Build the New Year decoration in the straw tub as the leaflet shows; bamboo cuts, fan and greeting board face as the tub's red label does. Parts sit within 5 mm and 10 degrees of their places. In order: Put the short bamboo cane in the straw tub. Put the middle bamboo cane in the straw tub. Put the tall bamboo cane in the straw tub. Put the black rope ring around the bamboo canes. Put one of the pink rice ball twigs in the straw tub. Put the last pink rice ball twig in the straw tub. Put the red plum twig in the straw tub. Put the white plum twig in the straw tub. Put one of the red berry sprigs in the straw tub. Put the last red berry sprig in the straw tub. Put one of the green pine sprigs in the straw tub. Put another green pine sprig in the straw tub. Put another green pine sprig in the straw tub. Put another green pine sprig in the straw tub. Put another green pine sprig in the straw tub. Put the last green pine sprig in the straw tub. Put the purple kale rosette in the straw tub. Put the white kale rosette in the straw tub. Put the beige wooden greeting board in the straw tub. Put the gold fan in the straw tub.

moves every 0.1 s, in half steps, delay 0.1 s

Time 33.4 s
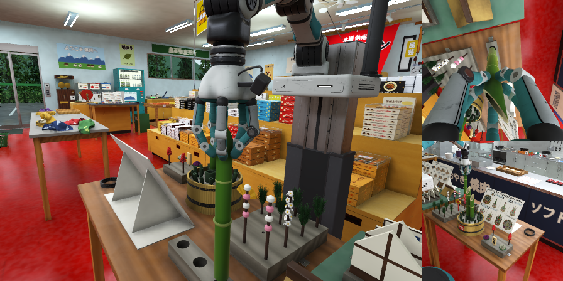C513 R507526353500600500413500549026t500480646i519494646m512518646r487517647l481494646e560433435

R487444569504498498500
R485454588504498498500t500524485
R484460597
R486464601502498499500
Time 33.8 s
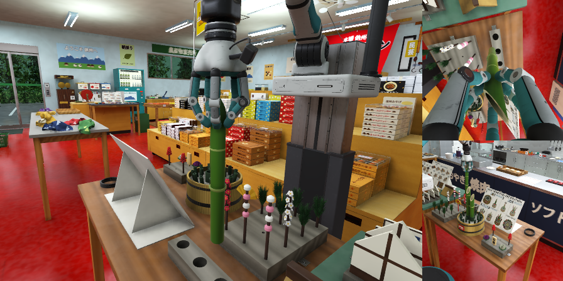C513 R504515368500600502412499548025t500481646i519494646m512517646r487517647l481494646e560417443

R487470602502496499500
R489474602
R489474603500498500500
R492476604500498500500
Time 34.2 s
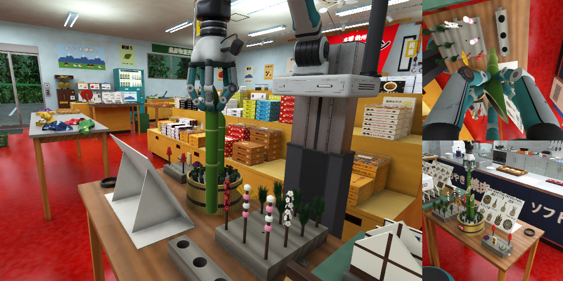C513 R501509390500600502411500546025t500481646i519494646m512517646r487517647l481494646e561401456

R494476604500498500500i467511475l531511476
R496476603500498500500
R497478605500498500500
R499478606500498500500
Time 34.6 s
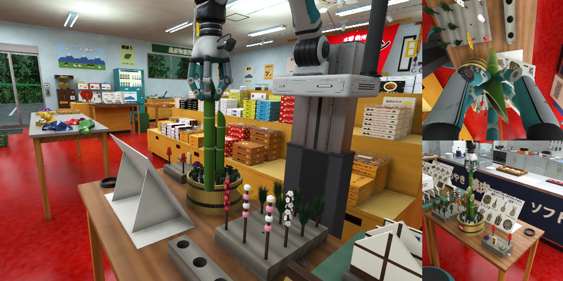C513 R500504413500600501410500544025t500481646i519494646m512517646r487517647l481494646e565390469

R501478605
R501480605500498500500
R501482605
R501484605500498500500
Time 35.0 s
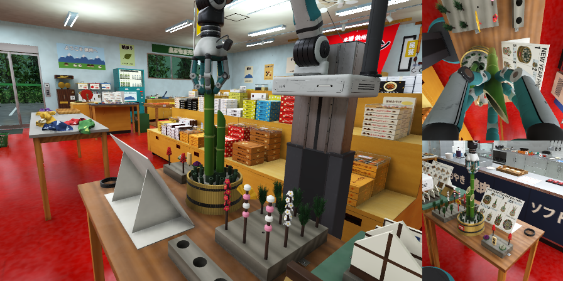C513 R500500436500600500410500543025t500481646i519494646m512517646r487517647l481494646e570382482

R503486604501498502500
R508494600
R511502594502498499500
R510518572
